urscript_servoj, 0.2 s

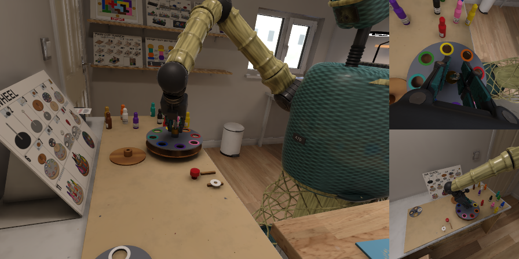R joints 134 17 42 103 -54 -92 -9, 658 -146 991, -24 -52 -82, -90 43 0, 27. Torso joints 535. Camera 882 577 1282, -36 -86 -38, -93 35 9
servoj([2.3466, 0.2992, 0.7318, 1.7989, -0.9448, -1.6085, -0.1495])
rq_move(194)
set_torso([0.535])

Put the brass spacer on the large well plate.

servoj([2.3460, 0.2999, 0.7308, 1.7997, -0.9457, -1.6068, -0.1495])
rq_move(160)
